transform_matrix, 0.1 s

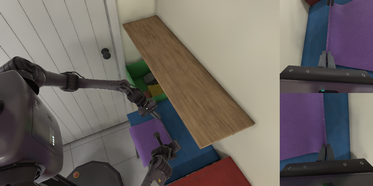R 598 -94 859, 56 26 -79, 82 0 58, 3. L 597 104 864, 50 -50 -71, -82 1 -57, 3. Base. Camera 335 -364 1800, 20 58 -79, 93 -38 -5
right matrix: -0.149 0.816 0.558 0.598 0.967 0.002 0.255 -0.094 0.207 0.578 -0.789 0.859; gripper: 0.003
left matrix: -0.289 -0.819 0.496 0.597 -0.868 0.005 -0.497 0.104 0.405 -0.574 -0.712 0.864; gripper: 0.003
base: 0.000 0.000 0.000

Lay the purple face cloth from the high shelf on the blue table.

right matrix: -0.149 0.816 0.558 0.586 0.967 0.002 0.254 -0.094 0.206 0.577 -0.790 0.874; gripper: 0.000
left matrix: -0.285 -0.816 0.503 0.583 -0.867 -0.004 -0.498 0.104 0.409 -0.578 -0.706 0.879; gripper: 0.002
